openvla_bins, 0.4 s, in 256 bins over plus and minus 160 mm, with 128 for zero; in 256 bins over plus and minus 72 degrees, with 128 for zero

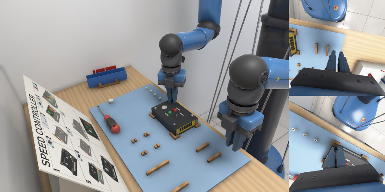R 110 10 853, 10 81 57, 94 11 -33, 8. L 245 129 594, 10 81 57, 51 45 -73, 12. Camera 566, -10 -81 -57

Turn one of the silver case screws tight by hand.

128 128 128 137 197 177 14 128 128 128 128 128 128 32
